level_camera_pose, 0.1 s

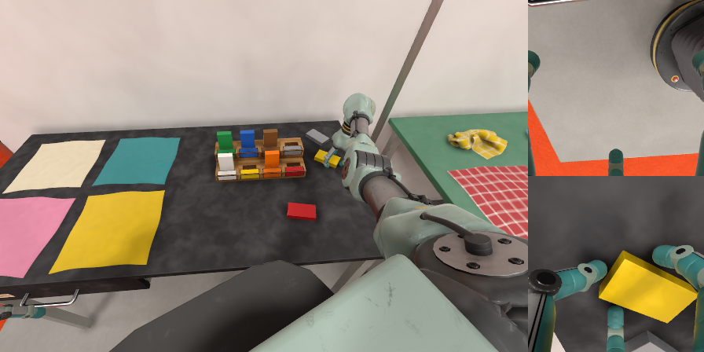R 286 633 632, -4 100 2, -85 -5 53, 59, tips 0 -19 147, 41 23 147, -41 23 147. L -501 498 51, 0 100 0, 88 0 48, 142, tips 0 82 147, 71 -41 147, -71 -41 147. Base. Head -28 49. Camera 1449, 0 75 66, 100 0 0
R571658408496600502415495553059t500500500i500500500m500500500 L375624263500600500588500548142t500500500i500500500m500500500 B500500500 E500500

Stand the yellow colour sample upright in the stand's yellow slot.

R571659408495600502415495553060t500499500i501501500m499501501
